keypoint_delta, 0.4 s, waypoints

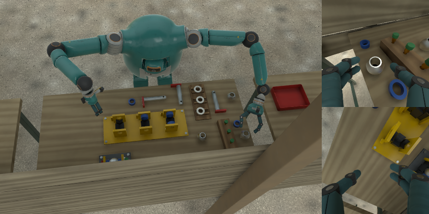R -335 1356 754, -1 100 0, 66 1 -75, 66, tips 0 -42 145, 12 41 147, -12 41 146. L 542 1488 704, -31 58 -75, -92 1 38, 68, tips 0 42 145, 12 -43 147, -12 -43 146. Base. Camera 1558, 2 87 49, 100 -2 0

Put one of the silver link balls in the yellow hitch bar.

R500500500t500500500i500500500m500500500 L491542481504500498495500502t500500501i500501500m500501501 B500500500
